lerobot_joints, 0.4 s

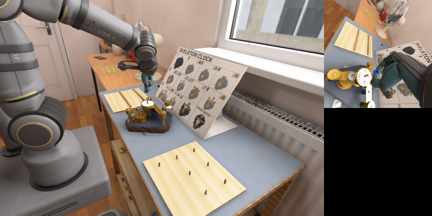R joints 10 -7 16 125 44 46 -77, 398 132 151, -1 0 -100, 55 84 0, 3, tips 15 27 90, 15 48 92, 5 37 58. Torso joints 450. Base. Camera 154 -435 428, 41 76 -50, 88 -47 1
{"j1.pos": 10.2, "j2.pos": -7.1, "j3.pos": 16.3, "j4.pos": 124.6, "j5.pos": 43.5, "j6.pos": 45.8, "j7.pos": -77.0, "grip.pos": 4, "thumb_x.pos": 14.6, "thumb_y.pos": 26.6, "thumb_z.pos": 90.2, "index_x.pos": 15.3, "index_y.pos": 47.8, "index_z.pos": 91.8, "middle_x.pos": 5.2, "middle_y.pos": 36.6, "middle_z.pos": 57.5, "t1.pos": 449.6, "forward.pos": 0.0, "left.pos": 0.0, "turn_left.pos": 0.0}

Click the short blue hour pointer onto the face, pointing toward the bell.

{"j1.pos": 9.4, "j2.pos": -4.5, "j3.pos": 16.3, "j4.pos": 127.3, "j5.pos": 46.7, "j6.pos": 41.4, "j7.pos": -81.7, "grip.pos": 0, "thumb_x.pos": 14.7, "thumb_y.pos": 29.2, "thumb_z.pos": 89.3, "index_x.pos": 15.3, "index_y.pos": 45.4, "index_z.pos": 90.7, "middle_x.pos": 5.1, "middle_y.pos": 36.5, "middle_z.pos": 58.0, "t1.pos": 449.6, "forward.pos": 0.0, "left.pos": 0.0, "turn_left.pos": 0.0}
